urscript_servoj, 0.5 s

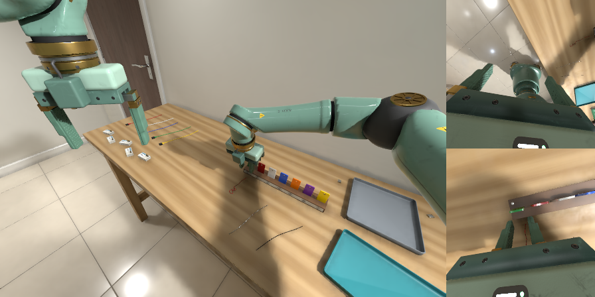R joints 115 26 -110 85 -125 97 -101, 622 -186 44, 18 -22 -96, -76 -65 1, 30. L joints 138 30 -97 92 161 -123 99, 509 133 276, 0 0 -100, -10 -99 0, 110. Torso joints 196. Base. Camera 218 -18 443, 79 -16 -60, -20 -98 0
servoj([2.0018, 0.4604, -1.9183, 1.4819, -2.1830, 1.6859, -1.7593]) # right
rq_move(185) # right
servoj([2.4143, 0.5179, -1.6938, 1.5970, 2.8179, -2.1393, 1.7237]) # left
rq_move(0) # left
set_torso([0.196])
set_base([0.000, 0.000, 0.0000])

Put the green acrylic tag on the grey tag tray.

servoj([1.9922, 0.4649, -1.9225, 1.4634, -2.1866, 1.6705, -1.7711]) # right
set_base([0.000, 0.000, -0.0001])
